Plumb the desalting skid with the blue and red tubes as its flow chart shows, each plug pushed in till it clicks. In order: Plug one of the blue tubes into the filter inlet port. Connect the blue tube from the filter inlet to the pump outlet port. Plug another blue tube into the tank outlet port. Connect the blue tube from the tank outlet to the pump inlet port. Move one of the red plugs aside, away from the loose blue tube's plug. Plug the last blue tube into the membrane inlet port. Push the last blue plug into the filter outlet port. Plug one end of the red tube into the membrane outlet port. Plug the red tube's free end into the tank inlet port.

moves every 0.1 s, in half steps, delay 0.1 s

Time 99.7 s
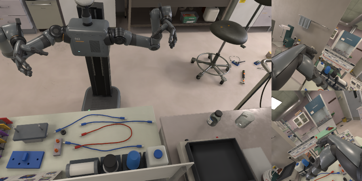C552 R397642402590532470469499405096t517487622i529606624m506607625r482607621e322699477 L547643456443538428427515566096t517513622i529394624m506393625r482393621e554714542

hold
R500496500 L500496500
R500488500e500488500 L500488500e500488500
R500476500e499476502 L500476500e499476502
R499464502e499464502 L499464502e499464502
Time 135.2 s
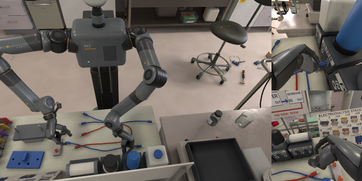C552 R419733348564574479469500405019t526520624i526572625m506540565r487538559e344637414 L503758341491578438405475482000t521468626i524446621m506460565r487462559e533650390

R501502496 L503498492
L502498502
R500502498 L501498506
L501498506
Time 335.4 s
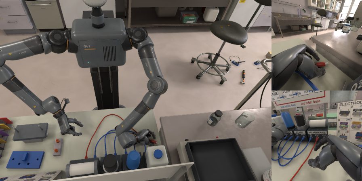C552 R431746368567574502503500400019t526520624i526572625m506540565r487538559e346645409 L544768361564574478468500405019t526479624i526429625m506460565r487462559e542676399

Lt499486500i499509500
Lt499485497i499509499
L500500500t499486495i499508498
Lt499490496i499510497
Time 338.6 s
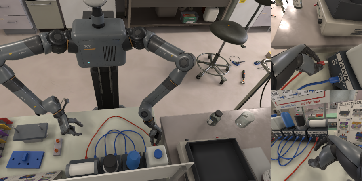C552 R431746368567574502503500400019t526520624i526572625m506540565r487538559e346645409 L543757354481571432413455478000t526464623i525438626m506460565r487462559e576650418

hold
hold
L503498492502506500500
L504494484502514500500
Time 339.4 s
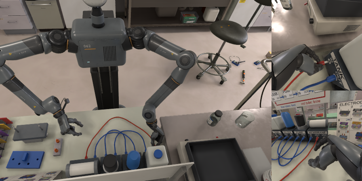C552 R431746368567574502503500400019t526520624i526572625m506540565r487538559e346645409 L544756350472572437411455488000t526464623i525438626m506460565r487462559e576647419

L502500488
L501500490
L501500494
hold
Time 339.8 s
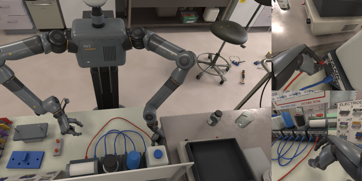C552 R431746368567574502503500400019t526520624i526572625m506540565r487538559e346645409 L545756347471573438411455489000t526464623i525438626m506460565r487462559e576646418

hold
L501500494
L502500488
L500500486
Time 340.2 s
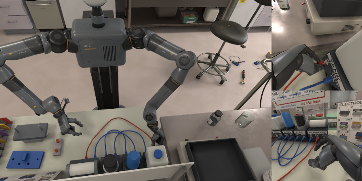C552 R431746368567574502503500400019t526520624i526572625m506540565r487538559e346645409 L545756347471573438411455489000t526464623i525438626m506460565r487462559e575646417

L500498484
hold
hold
hold
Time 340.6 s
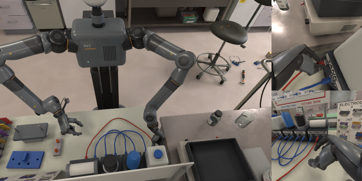C552 R431746368567574502503500400019t526520624i526572625m506540565r487538559e346645409 L545756346471573438411456489000t525464623i525438626m506460565r487462559e575646417

hold
L500500498
L500500500
L500500500
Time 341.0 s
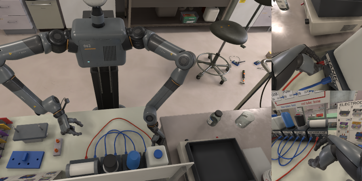C552 R431746368567574502503500400019t526520624i526572625m506540565r487538559e346645409 L545756346471573438411455489000t526464623i525438626m506460565r487462559e575646417

hold
hold
Lt500508500i500495500
L502500500t500517499i501492500
Lt501517499i501492500
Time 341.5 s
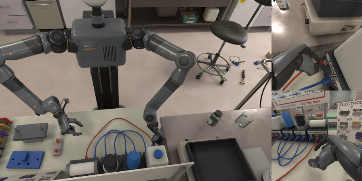C552 R431746368567574502503500400019t526520624i526572625m506540565r487538559e346645409 L545756346471573438411455489002t526467623i525436626m506460565r487462559e575646417

Lt500510500i500496500
Lt500500501i500500499
Lt499496501i500502499
hold
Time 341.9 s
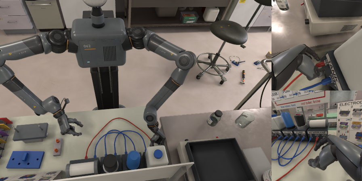C552 R431746368567574502503500400019t526520624i526572625m506540565r487538559e346645409 L545756346471573438411455489017t526479623i525431625m506460565r487462559e575646417

L498500500
hold
hold
hold
L499506510
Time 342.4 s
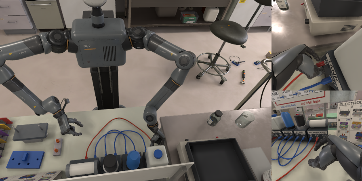C552 R431746368567574502503500400019t526520624i526572625m506540565r487538559e346645409 L545756346471573438411455489014t525476623i525432625m506460565r487462559e575646417

L497512520
L500510516
L501504506
hold
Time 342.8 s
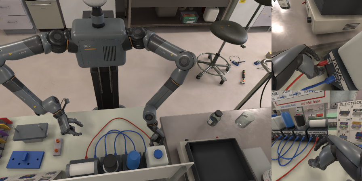C552 R431746368567574502503500400019t526520624i526572625m506540565r487538559e346645409 L545758349471573438411455489014t525476623i525432625m506460565r487462559e575647418

hold
Lt500494501i499506500
Lt500487501i499513497
Li499513497
Lt500490500i499513496
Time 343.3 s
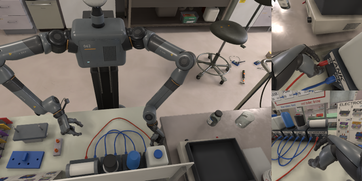C552 R431746368567574502503500400019t526520624i526572625m506540565r487538559e346645409 L545758349471573438411455489005t525471624i525438624m506460565r487462559e576648418

Lt500488498i499513496
Lt500483495i499514494
Lt500482494i499514493
Li499514493
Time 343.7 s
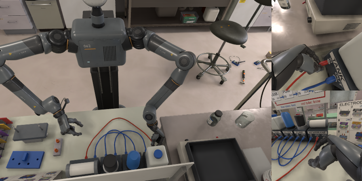C552 R431746368567574502503500400019t526520624i526572625m506540565r487538559e346645409 L545758349471573438411455489000t524467626i524444623m506460565r487462559e576648418

Lt502482494
Lt503480493
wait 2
L503498492
L504496484
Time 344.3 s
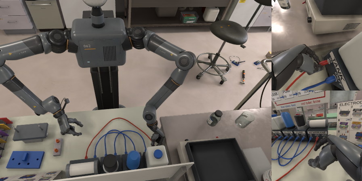C552 R431746368567574502503500400019t526520624i526572625m506540565r487538559e346645409 L545758349471573438411455489000t524466625i524443623m506460565r487462559e576648418

L505494478
L504494474
L504494472t503495499i499513495
L504494470t506492498i499514494
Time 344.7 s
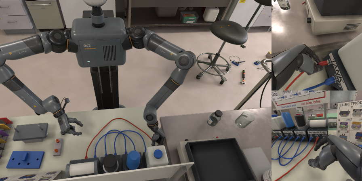C552 R431746368567574502503500400019t526520624i526572625m506540565r487538559e346645409 L545758348471573438411455489000t522466625i524443623m506460565r487462559e575647417

L504496470t508488496i499514493
Lt511481494i499514493
L501500476t511475491i499514493
L501498478t511469488
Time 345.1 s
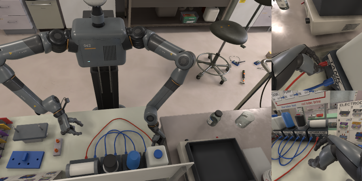C552 R431746368567574502503500400019t526520624i526572625m506540565r487538559e346645409 L546758347471573439411455489000t524470626i524446621m506460565r487462559e575647417

hold
hold
hold
L501498490
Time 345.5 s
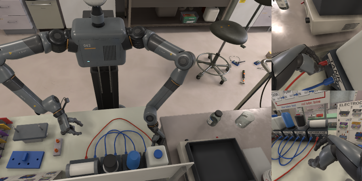C552 R431745368567574502503500400019t526520624i526572625m506540565r487538559e346645409 L545758347471573439411456489000t526468625i524445622m506460565r487462559e575647417

L499500504
L501500506
R502500498 L503500508
R502498500500498500500 L505500507
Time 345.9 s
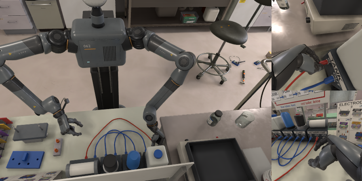C552 R431746368567574502503500400019t526520624i526572625m506540565r487538559e346645409 L545758347471573438411456490000t529466625i524443622m506460565r487462559e575647417

Lt493496500i499512496
R502500500 Lt487494499
Lt487491497i499513494
Lt489495497i499508496
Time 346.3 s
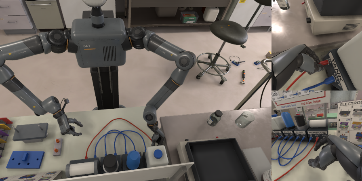C552 R431746367567574503504500400019t526520624i526572625m506540565r487538559e346644409 L545758348471573438411456490000t525468626i524446623m506460565r487462559e576647418

Lt498515499i501493500
R497498504 L497498504t507519499
Lt508521500i501493500
L498498500t506507500i501491501
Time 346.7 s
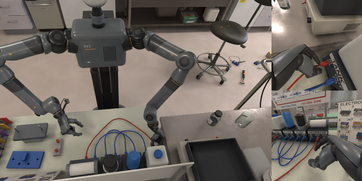C552 R431746367567574503504500400019t526520624i526572625m506540565r487538559e346644409 L546758348471573438411455489003t517473624i524445621m506460565r487462559e576647418

Lt503499500i501488502
Lt502495500i501489503
Lt501496500
hold
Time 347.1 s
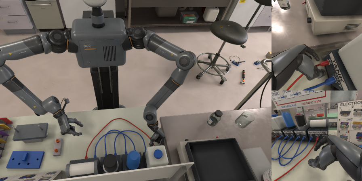C552 R431746368567574503504500400019t526520624i526572625m506540565r487538559e346644409 L545758348471573438411455489021t525482624i526430624m506460565r487462559e576647418

L500500502
Lt500499500
hold
hold
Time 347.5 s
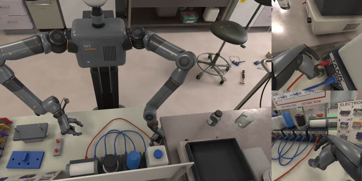C552 R431746368567574503504500400019t526520624i526572625m506540565r487538559e346644409 L545758348471573438411455489019t525480624i526428624m506460565r487462559e576647418

L498482512
L497462526
L497442540
L495432552
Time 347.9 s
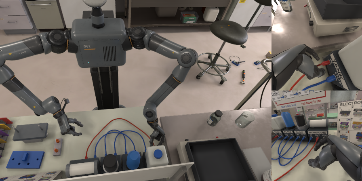C552 R431746368567574503504500400019t526520624i526572625m506540565r487538559e346644409 L545753352471573438411455489019t525480624i526428624m506460565r487462559e577645420

L492428555
L495430554e530470573
L496440544
L497456534
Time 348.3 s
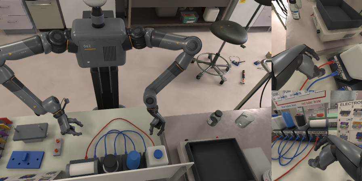C552 R431746368567574503504500400019t526520624i526572625m506540565r487538559e346644409 L543737364471573438411455489019t525480624i526428624m506460565r487462559e583636433

L498476518
hold
hold
hold
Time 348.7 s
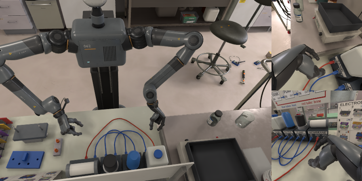C552 R431746368567574503504500400019t526520624i526572625m506540565r487538559e346644409 L543733367471573438411455489019t525480624i526428624m506460565r487462559e585634440

hold
hold
hold
hold
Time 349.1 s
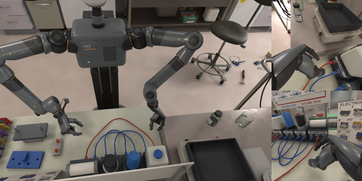C552 R431746368567574503504500400019t526520624i526572625m506540565r487538559e346644409 L543733367471573438411455489019t525480624i526428624m506460565r487462559e585634440

hold
hold
hold
hold
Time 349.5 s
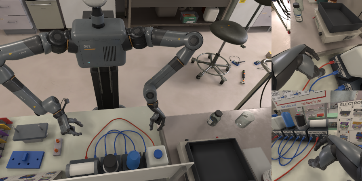C552 R431746368567574503504500400019t526520624i526572625m506540565r487538559e346644409 L543733367471573438411455489019t525480624i526428624m506460565r487462559e585634440

hold
hold
hold
hold
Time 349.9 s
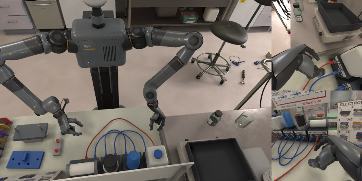C552 R431746368567574503504500400019t526520624i526572625m506540565r487538559e346644409 L543733367471573438411455489019t525480624i526428624m506460565r487462559e585634440

done
